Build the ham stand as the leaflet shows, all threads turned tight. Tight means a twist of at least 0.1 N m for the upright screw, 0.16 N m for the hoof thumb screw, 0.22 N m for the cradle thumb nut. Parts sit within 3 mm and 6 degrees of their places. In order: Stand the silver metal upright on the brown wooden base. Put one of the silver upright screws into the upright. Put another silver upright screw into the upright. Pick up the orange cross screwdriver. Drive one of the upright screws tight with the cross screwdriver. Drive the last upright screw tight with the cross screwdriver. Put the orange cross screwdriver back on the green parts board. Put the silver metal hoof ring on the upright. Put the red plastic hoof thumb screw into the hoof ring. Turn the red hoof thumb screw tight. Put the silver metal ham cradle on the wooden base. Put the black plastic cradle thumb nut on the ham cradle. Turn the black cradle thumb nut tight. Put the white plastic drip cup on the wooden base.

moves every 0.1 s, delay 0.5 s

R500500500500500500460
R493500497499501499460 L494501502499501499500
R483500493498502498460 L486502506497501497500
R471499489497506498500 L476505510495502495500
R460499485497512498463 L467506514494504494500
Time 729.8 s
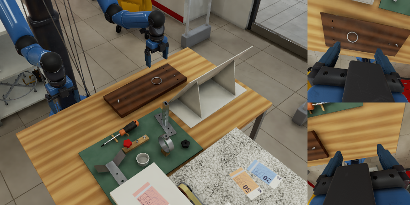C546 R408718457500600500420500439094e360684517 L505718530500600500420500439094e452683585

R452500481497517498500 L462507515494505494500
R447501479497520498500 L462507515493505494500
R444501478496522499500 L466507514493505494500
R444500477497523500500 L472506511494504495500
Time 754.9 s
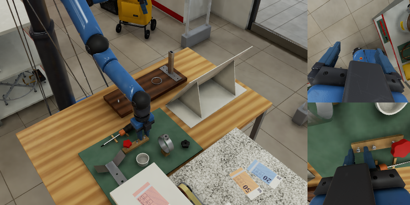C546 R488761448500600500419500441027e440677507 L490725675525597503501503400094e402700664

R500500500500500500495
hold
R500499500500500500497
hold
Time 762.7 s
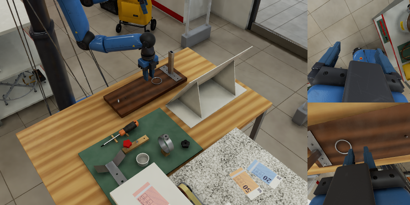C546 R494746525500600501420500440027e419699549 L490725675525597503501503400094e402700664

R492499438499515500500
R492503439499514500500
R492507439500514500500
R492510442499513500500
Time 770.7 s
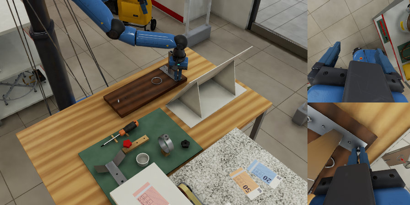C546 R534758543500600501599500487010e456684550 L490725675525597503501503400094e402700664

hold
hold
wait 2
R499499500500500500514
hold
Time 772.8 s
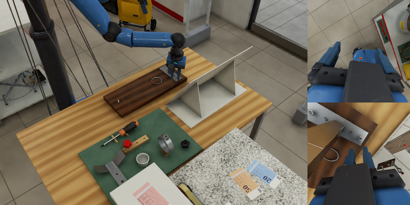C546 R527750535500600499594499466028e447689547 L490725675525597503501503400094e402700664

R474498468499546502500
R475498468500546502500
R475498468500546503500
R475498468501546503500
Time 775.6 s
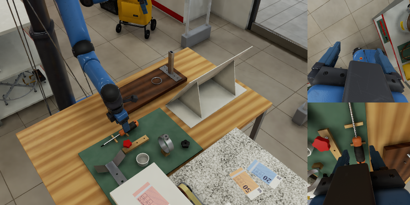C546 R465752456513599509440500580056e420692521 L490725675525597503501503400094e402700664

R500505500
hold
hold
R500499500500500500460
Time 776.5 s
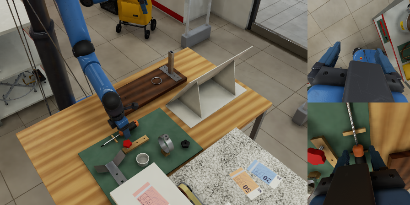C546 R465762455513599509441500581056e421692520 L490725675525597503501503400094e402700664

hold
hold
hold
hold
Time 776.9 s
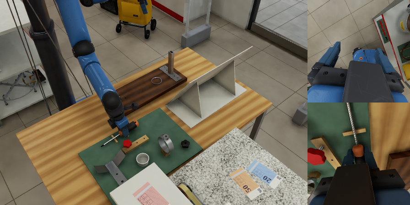C546 R465762455513599509441500581029e421692520 L490725675525597503501503400094e402700664

hold
R500492501 L503495489500499500468
R502484504500500499500 L507489477499497500500
R509479513502499498500 L512484466497493498500
R517477524504497496500 L515481457495489497500
R524474535507493492500 L518477449492486495500
R529471544510490488500 L519475445488484495500
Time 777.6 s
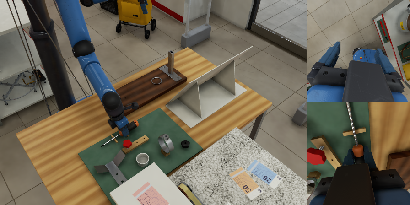C546 R465762455513599509441500581029e421692520 L490724674525597503501503400094e403700663

R532470548513489486500 L518474443486483497500
R533471550514488485500 L518475443485483500500
R533471549514488484500 L518475442485483503500
R533470549514488484500 L518475442485484504500
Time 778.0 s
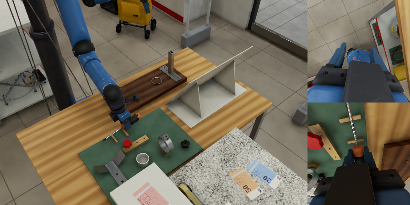C546 R471752463517598513439500579029e420694525 L496717657528596502514497401062e410698660

R533470550514488484500 L519474442485484503500
R532470550514488484500 L518474443485484504500
R531469550514488484500 L518474443486483504500
R531468549514488484500 L518473443487483505500
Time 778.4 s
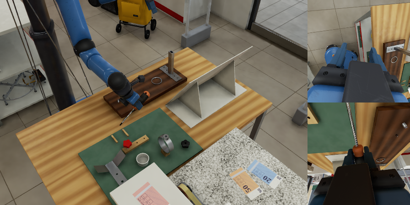C546 R486739484533588534426502567029e420695530 L503706632532594490539477411062e423694653

R531468549514488484500 L518474443488483506500
R530469548514488484500 L518475444491483507500
R530469548514488484500 L517476448493484508500
R529469547514489484500 L515478453495485507500
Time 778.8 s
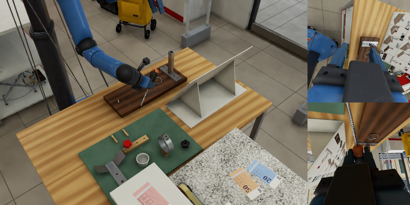C546 R500726506544569557416509554029e423696532 L511694606530593478562464430062e435686642

R527471544513490486500 L513481461497489504500
R524473539511491488500 L511484468498494501500
R520477533507494491500 L509487476498497500500
R517482527504497495500 L506491482
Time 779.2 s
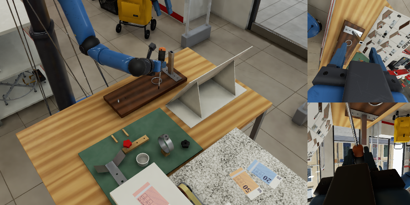C546 R514712528545545578411520540029e428695534 L519683580527592472581463455062e447672628

R514486521503499497500 L503495491500499499500
R510490516
R505495508
hold
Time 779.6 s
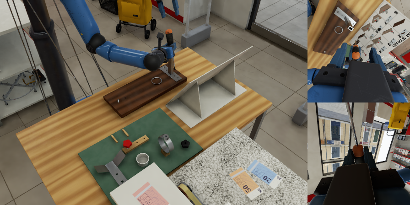C546 R526700546539522590411532531029e435692535 L524675563525593472589466469062e452659618

R500499500
hold
R500499500500499500500 L500501500
L502506498499501500500
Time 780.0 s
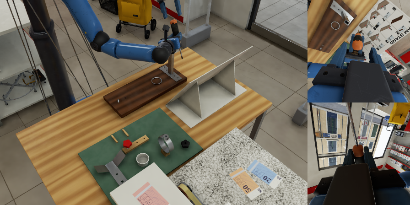C546 R531695555538518591411535530029e438692537 L525673559526592472589466470062e452657617

L504513496
L505520495
L506524493
L506522493
L505518494
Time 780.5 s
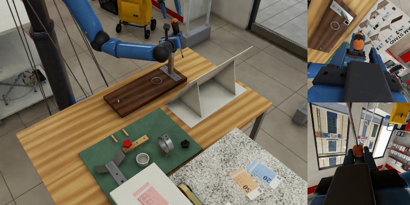C546 R532695555537517591411535530029e439691537 L525674559526592471589465470062e452658617

L503513496
L502509497
L501505498
L500501500
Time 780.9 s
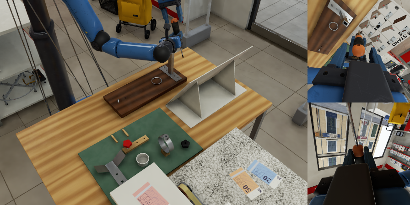C546 R532695555537518591411535530029e439691537 L528683557526592471589466470062e452658617

hold
L500499501500500499460
L500500500500500500460
L499500500500500500460
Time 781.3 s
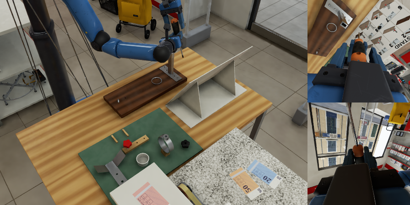C546 R532695555537518591411535530029e439691537 L529689555526592471589465470062e452658617

hold
L499500500500500500460
L500499500500500500461
hold
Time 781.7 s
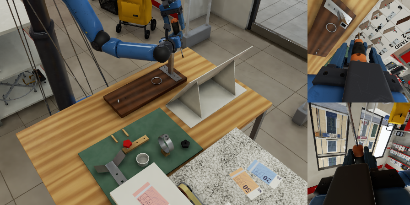C546 R532695555537518591411535530029e439691537 L529689555527592471588465470062e452658617

hold
hold
hold
R499500500500500500527
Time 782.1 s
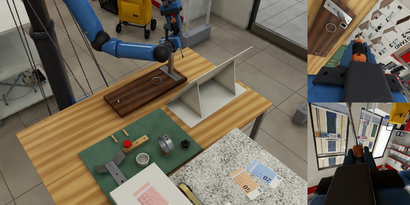C546 R532695555537518591411535529029e439691537 L529689555527592471589465470033e452658617

hold
hold
R500499500
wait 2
R498499497
R495498490
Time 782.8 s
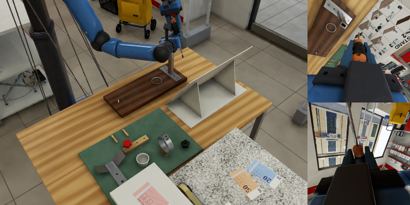C546 R532695555537518591411535530047e439691537 L529689555526592471589465470033e452658617

R493496483 L499505505501496502500
R491495478 L499514513504487504500
R491496477 L499522521506478507500
R492496480 L498525526507470511500
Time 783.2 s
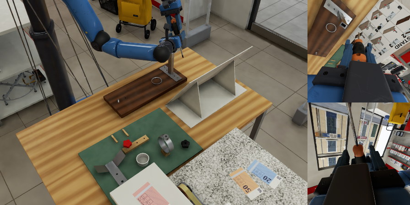C546 R531695554537518591411535530056e439691537 L530689555526592471589465470033e452658617

R494497487 L493526526507466514500
L482526521506465515500
R500500500 L474524513504466514500
L469521506502470513500
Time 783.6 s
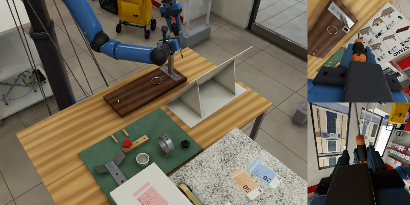C546 R528693545537517591411535530056e438691533 L529695560525595481595472486033e452658617

L474518502500480509500
L485517500500491504500
L494513500
L498505500
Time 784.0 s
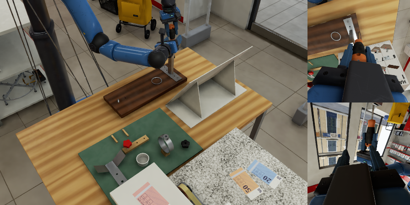C546 R526693542537518591411535530056e438690532 L523707569508600499593493536033e453656616

hold
hold
hold
hold
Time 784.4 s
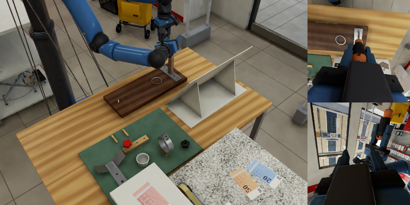C546 R526692542537518591411535529056e438690532 L515714570500600500585500553033e451659617

R499499500
R499499500
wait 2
L501502499
L502506498
L502508497
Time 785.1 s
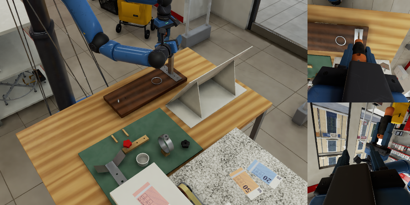C546 R526692542537518591411535529056e438690532 L515715570500600500585500552033e450660617

L502508497
L501506498
L500504500
L500503500
L500504501
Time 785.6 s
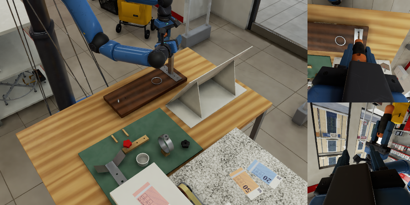C546 R526692542537518591411535530056e438690532 L516717569500600500585500552033e451658616

L500503500
L500503500
L500501500500500500500
hold
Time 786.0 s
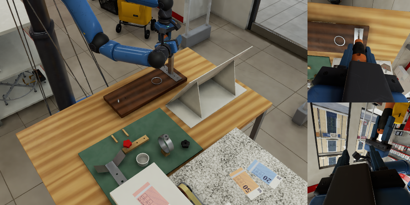C546 R526692542537518591411535530056e438690532 L516719569500600500585500552033e452657616

L500500500
hold
L500500500500504500500
L500500500500524500500
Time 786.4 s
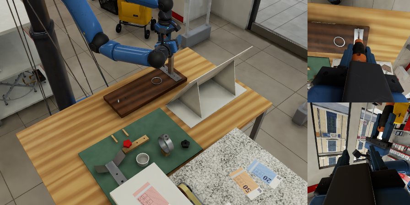C546 R526692542537518591411535529056e438690532 L516721569499600500585500552033e452656616

L500501500500545500500
L500501500500554500500
L500501500500556500500
L500501500500556500500
L500501500500556500500
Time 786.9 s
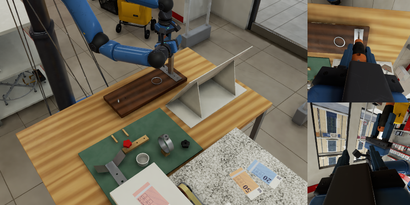C546 R526692542537518591411535529056e438690532 L516721569499600501589500545033e452656615

L500501500500556500500
L499501500500556500500
L499501500500557500500
L500501500500556500500
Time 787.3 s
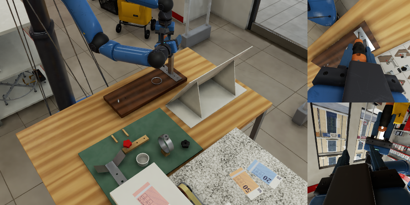C546 R526692542537518591411535530056e438690532 L516721568500600501594501465033e452656615

L500501500500556500500
L500501501500556500500
L500501501500556500500
L500501501500556500500
